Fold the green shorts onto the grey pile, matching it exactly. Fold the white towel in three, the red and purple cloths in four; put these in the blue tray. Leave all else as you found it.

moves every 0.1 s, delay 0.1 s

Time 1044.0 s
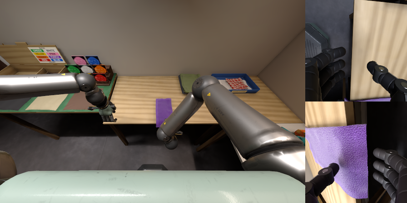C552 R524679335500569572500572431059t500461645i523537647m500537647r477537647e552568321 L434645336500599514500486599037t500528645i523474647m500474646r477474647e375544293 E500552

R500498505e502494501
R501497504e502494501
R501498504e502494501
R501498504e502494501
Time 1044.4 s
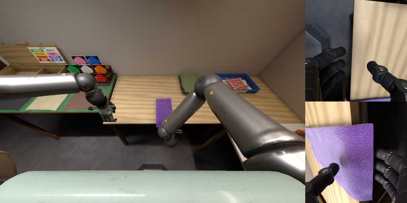C552 R523679337500569572500572431059t500461645i523537647m500538647r477537647e553566322 L433645336500599514500486599037t500528645i523474647m500474646r477474647e375544293 E500552

R501498504e503495501
Re500497500
R500499500
hold
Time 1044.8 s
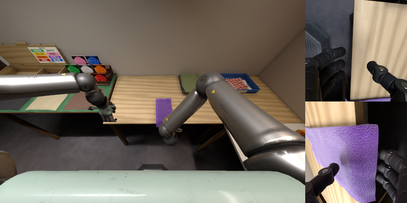C552 R523679338500569572500572431059t500461645i523537647m500538647r477537647e554565322 L433645336500599514500486599037t500528645i523474647m500474646r477474647e375544293 E500552

hold
hold
R501498500e504499500
R501496500e508499500
R501496500e510499501
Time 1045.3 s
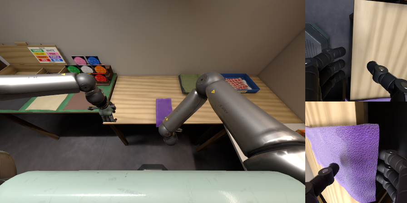C552 R523678339500569572500572431059t500461645i523537647m500538647r477537647e556565322 L434645336500599514500486599037t500528645i523474647m500474646r477474647e375544293 E500552

R501496500e510500500
R501495499e509500500
R501494499e509499500
R500494499500500500500e509500499
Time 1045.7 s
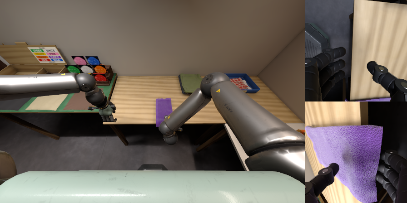C552 R524676339500569572500572431059t500461645i523537647m500538647r477537647e560565322 L433645336500599514500486599037t500528645i523474647m500474646r477474647e375544293 E500552

R500494498e511502499
R501495497e511503498
R501495498e511502499
R500494499e510501499
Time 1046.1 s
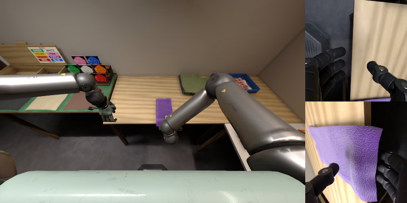C552 R523674339500570572500572430059t500461645i523537647m500538647r477537647e566567321 L433645336500599514500486599037t500528645i523474647m500474646r477474647e375544293 E500552

R501494499e510502497
R500494498e510502498
R501495498e509502497
hold
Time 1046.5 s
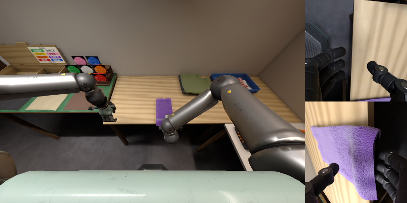C552 R523672339500569572500572431059t500461645i523537647m500538647r477537647e571569321 L433645336500599514500486599037t500528645i523474647m500474646r477474647e375544293 E500552

R501498499
hold
hold
hold
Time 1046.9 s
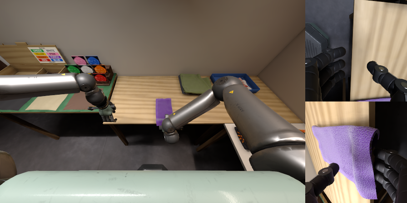C552 R524672339500569572500572431059t500461645i523537647m500538647r477537647e571569321 L433645336500599514500486599037t500528645i523474647m500474646r477474647e375544293 E500552

hold
R500501498
R500504498
R500505498
R501505498
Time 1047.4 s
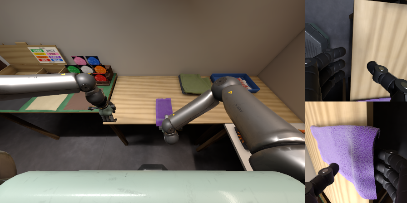C552 R523673339500569572500572431059t500461645i523537647m500538647r477537647e570569321 L433645336500599514500486599037t500528645i523474647m500474646r477474647e375544293 E500552

R501505498
R500504498
R500504498e500503499
R500505498e502503499
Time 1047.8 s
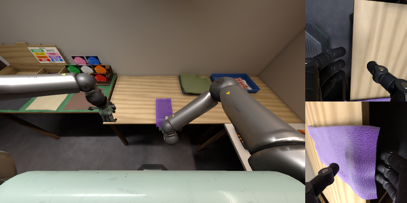C552 R523675338500569572500572431059t500461645i523537647m500538647r477537647e569570320 L433645336500599514500486599037t500528645i523474647m500474646r477474647e375544293 E500552

R501505499e501502499
R501505499
R501505499
R500504499
